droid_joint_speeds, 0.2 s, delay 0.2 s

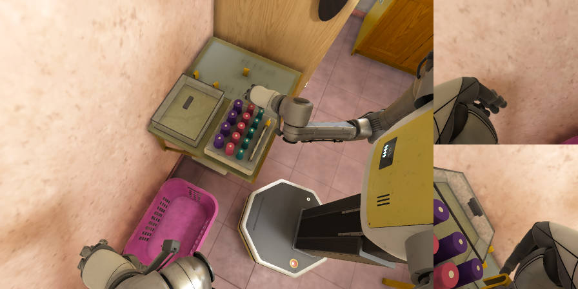R joints -15 12 -28 121 -47 -65 28, 459 -286 168, 27 -49 -83, 95 0 31, 5, tips 16 35 134, 17 64 135, 7 48 68, -11 46 60. L joints 24 50 -11 129 41 -98 41, 579 345 380, 0 0 -100, -100 0 0, 104, tips 9 10 133, 25 -112 135, 6 -113 135, -11 -113 131. Torso joints 910. Base. Camera 426 245 950, 10 -36 -93, -93 -35 3

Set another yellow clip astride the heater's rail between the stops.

[-0.01, -0.01, -0.68, -0.05, -0.52, -0.60, 0.47, 1.00, 0.000, 0.000, 0.000, 0.000, 0.000, 0.000, 0.000, 0.000, 0.000, 0.000, 0.000, 0.000, 0.01, 0.00, 0.00, 0.00, 0.00, 0.00, 0.00, 0.00, 0.000, 0.000, 0.000, 0.000, 0.000, 0.000, 0.000, 0.000, 0.000, 0.000, 0.000, 0.000, -0.002, 0.000, 0.000, 0.00]
